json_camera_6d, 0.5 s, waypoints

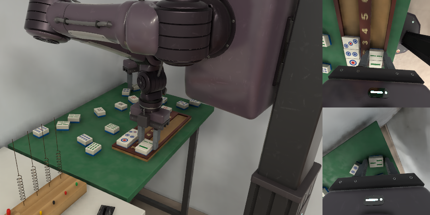R -111 -95 1415, -7 90 44, 79 -22 57, 52. L -40 109 996, -6 89 44, 88 26 -40, 39. Base. Camera 568, 6 -89 -44
{"right": {"position": [-0.111, -0.095, 1.415], "rotation": [-0.611, -0.385, 0.692, 0.789, -0.222, 0.573], "gripper": 0.052}, "left": {"position": [-0.040, 0.109, 0.996], "rotation": [0.474, -0.365, 0.802, 0.878, 0.261, -0.400], "gripper": 0.039}, "base": [0.000, 0.000, 0.000]}

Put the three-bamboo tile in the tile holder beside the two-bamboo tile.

{"right": {"position": [-0.111, -0.095, 1.415], "rotation": [-0.611, -0.384, 0.693, 0.789, -0.221, 0.573], "gripper": 0.030}, "left": {"position": [-0.041, 0.111, 0.995], "rotation": [0.473, -0.362, 0.803, 0.878, 0.262, -0.400], "gripper": 0.052}, "base": [0.000, 0.000, 0.000]}
